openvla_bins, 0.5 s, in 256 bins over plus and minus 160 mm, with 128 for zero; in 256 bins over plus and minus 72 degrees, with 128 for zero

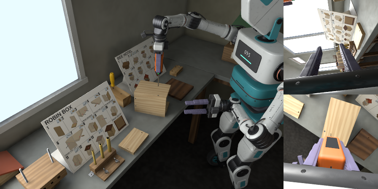R 96 -149 1274, 2 79 61, 18 -60 78, 42. L 243 70 1218, -100 5 -4, 1 79 61, 50. Base. Camera 985, -1 -79 -61

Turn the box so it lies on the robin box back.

128 127 129 128 128 128 64 128 128 128 128 128 128 100 128 128 103
